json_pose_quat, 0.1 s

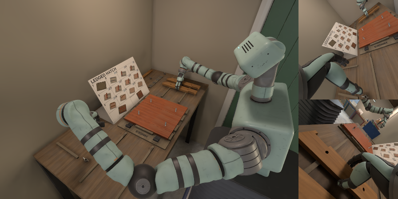R 548 -432 24, 0 0 -100, 1 100 0, 45, tips 13 11 104, 18 68 105, 3 68 105. L 618 354 212, 0 -1 -100, -58 82 -1, 74, tips 12 4 104, 18 -82 105, 3 -83 105. Base. Camera 191 628 713, 41 -68 -60, -85 -52 1
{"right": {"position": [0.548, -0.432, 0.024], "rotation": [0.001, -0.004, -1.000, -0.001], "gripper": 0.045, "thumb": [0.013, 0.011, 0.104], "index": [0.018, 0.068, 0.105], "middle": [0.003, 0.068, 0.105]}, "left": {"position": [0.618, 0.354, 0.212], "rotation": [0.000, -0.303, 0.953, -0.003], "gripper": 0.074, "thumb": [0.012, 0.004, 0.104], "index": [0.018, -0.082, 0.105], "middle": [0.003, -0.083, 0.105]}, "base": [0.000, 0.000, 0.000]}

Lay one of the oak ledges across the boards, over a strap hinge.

{"right": {"position": [0.548, -0.431, 0.038], "rotation": [0.002, -0.008, -1.000, -0.001], "gripper": 0.030, "thumb": [0.014, 0.032, 0.100], "index": [0.017, 0.053, 0.103], "middle": [0.003, 0.060, 0.104]}}
